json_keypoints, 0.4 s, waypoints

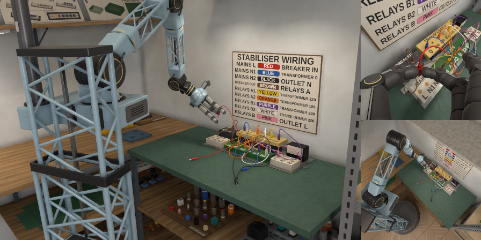R 772 -172 1021, 27 -74 -62, -93 -36 2, 4, tips 0 -17 159, 30 95 176, 0 10 160, -30 103 174. Camera -857 -792 1505, 85 45 -29, 45 -89 -5
{"arm": {"points": [739.5, -83.5, 1095.2, 782.8, -167.7, 1020.5, 760.8, -176.2, 1021.1], "thumb": [0.0, -16.6, 158.6], "index": [30.3, 94.6, 176.2], "middle": [0.0, 10.3, 160.4], "ring": [-30.3, 102.6, 173.6]}}

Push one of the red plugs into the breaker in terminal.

{"arm": {"points": [767.8, -97.5, 1020.8, 837.1, -182.2, 970.4, 820.5, -193.4, 970.5], "thumb": [0.0, -1.0, 148.1], "index": [30.3, 94.3, 176.3], "middle": [0.0, -13.7, 143.3], "ring": [-30.3, 108.7, 169.7]}}
